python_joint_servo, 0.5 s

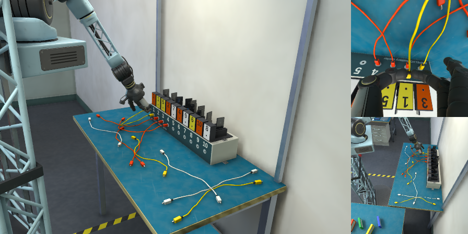R joints -46 78 -29 95 -18 -9 -13, 774 208 914, 49 -14 -86, 27 96 0, 6, tips 0 -16 159, 30 94 176, 0 13 161, -30 94 177. Torso joints 842. Camera -370 -868 1493, 74 56 -37, 61 -79 4
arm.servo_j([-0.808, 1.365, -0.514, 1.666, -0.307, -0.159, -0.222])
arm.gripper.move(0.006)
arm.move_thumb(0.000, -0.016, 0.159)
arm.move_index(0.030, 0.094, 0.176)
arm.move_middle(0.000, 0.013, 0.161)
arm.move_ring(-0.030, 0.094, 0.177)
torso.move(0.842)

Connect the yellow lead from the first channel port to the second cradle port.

arm.servo_j([-0.768, 1.339, -0.499, 1.642, -0.329, -0.120, -0.232])
arm.gripper.move(0.000)
arm.move_thumb(0.000, -0.011, 0.156)
arm.move_index(0.030, 0.095, 0.176)
arm.move_middle(0.000, 0.005, 0.157)
arm.move_ring(-0.030, 0.095, 0.176)
